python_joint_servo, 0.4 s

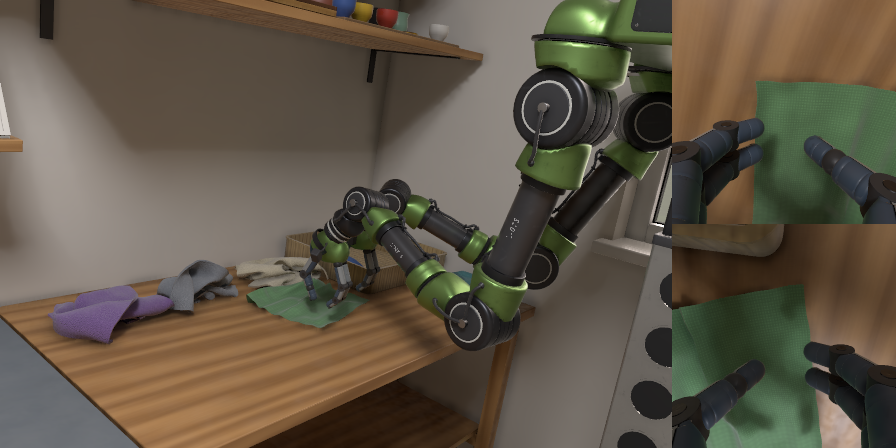R joints -31 20 92 -13 -74 -161, 577 46 59, 0 0 -100, -98 -20 0, 31, tips 0 -24 145, 12 24 146, -12 24 147. L joints -7 5 112 -14 -80 -161, 540 193 59, 0 0 -100, 97 25 0, 32, tips 0 25 145, 12 -24 146, -12 -24 146. Torso joints 588. Base. Camera -283 1156 533, 63 -74 -23, -74 -66 13
right.servo_j([-0.534, 0.347, 1.609, -0.222, -1.290, -2.818])
right.gripper.move(0.031)
right.move_thumb(0.000, -0.024, 0.145)
right.move_index(0.012, 0.024, 0.146)
right.move_middle(-0.012, 0.024, 0.147)
left.servo_j([-0.119, 0.090, 1.958, -0.242, -1.392, -2.808])
left.gripper.move(0.032)
left.move_thumb(0.000, 0.025, 0.145)
left.move_index(0.012, -0.024, 0.146)
left.move_middle(-0.012, -0.024, 0.146)
torso.move(0.588)
base.move(0.000, 0.000, 0.000)

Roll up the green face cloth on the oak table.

right.servo_j([-0.518, 0.325, 1.539, -0.189, -1.189, -2.858])
right.gripper.move(0.029)
right.move_index(0.012, 0.022, 0.146)
right.move_middle(-0.012, 0.022, 0.147)
left.servo_j([-0.145, 0.058, 1.891, -0.271, -1.297, -2.743])
left.gripper.move(0.026)
left.move_thumb(0.000, 0.023, 0.145)
left.move_index(0.012, -0.022, 0.146)
left.move_middle(-0.012, -0.021, 0.146)
